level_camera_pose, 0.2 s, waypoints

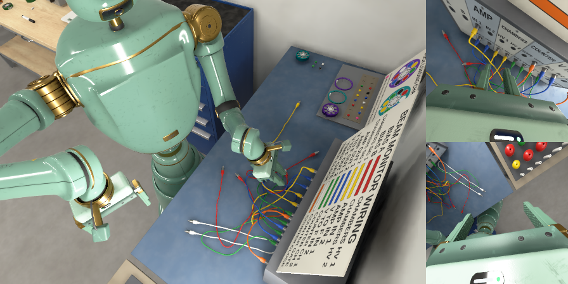R -273 587 215, 0 100 0, -83 0 -55, 110. L 126 819 403, 52 84 -15, -27 -1 -96, 28. Base. Camera 993, -9 82 56, 99 11 0
R432647304500600500417500445110 L532705351552584485473499404028 B500500500

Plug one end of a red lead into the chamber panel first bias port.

L532704351552584486475500403028
